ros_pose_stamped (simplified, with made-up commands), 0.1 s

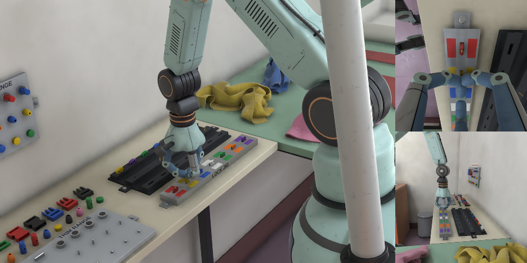R 367 -173 31, 0 0 -100, 69 -72 0, 0, tips 0 -6 131, 6 4 132, -6 3 132. Base. Camera -176 1067 855, 34 -82 -46, -94 -34 -7
pose: {position: {x: 0.3673, y: -0.1735, z: 0.0312}, orientation: {x: 0.928, y: 0.373, z: 0.000, w: 0.002}}
gripper: {position: 0.0000}
thumb: {thumb_x: 0.0000, thumb_y: -0.0063, thumb_z: 0.1314}
index: {index_x: 0.0062, index_y: 0.0037, index_z: 0.1323}
middle: {middle_x: -0.0055, middle_y: 0.0030, middle_z: 0.1319}
base: {forward: 0.0000, left: 0.0000, turn_left: 0.000}

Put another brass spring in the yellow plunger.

pose: {position: {x: 0.3673, y: -0.1735, z: 0.0282}, orientation: {x: 0.928, y: 0.373, z: 0.000, w: 0.002}}
thumb: {thumb_x: 0.0000, thumb_y: 0.0009, thumb_z: 0.1257}
index: {index_x: -0.0064, index_y: -0.0037, index_z: 0.1222}
middle: {middle_x: 0.0063, middle_y: -0.0013, middle_z: 0.1229}
